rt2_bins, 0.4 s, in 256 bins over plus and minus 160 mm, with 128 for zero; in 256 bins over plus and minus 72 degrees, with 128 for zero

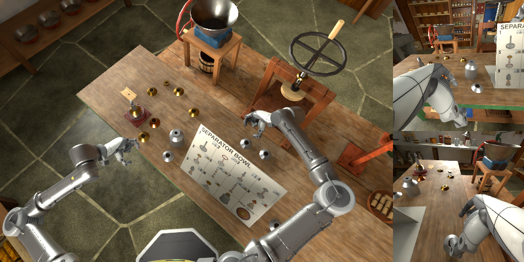R 654 -411 116, -30 36 -88, 92 37 -16, 38, tips 13 14 127, 16 88 129, 7 47 80, -11 43 71. L 560 133 131, -21 -46 -86, -91 42 0, 38, tips 13 -14 127, 16 -88 129, 7 -47 80, -11 -43 71. Base. Camera 198 -123 1155, 41 -3 -91, -7 -100 0

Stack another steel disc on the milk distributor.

0 91 67 98 135 122 136 162 128 128 128 128 128 128 128 128 128 128 128 128 128 128 128 128 128 128 162 128 128 128 128 128 128 128 128 128 128 128 128 128 128 128
